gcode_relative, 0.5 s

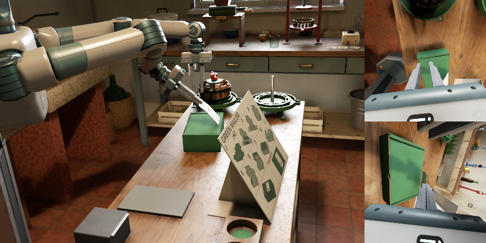R 715 51 178, 70 -32 -64, 58 -26 77, 0. L 753 193 181, -7 -16 -98, 91 -42 0, 26. Base. Camera 284 -1431 747, 21 90 -39, 96 -26 -7

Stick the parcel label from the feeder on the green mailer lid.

T1 G91 G1 X-15.8 Y6.5 Z-34.1 A0.0 B0.0 C0.0 S0.0
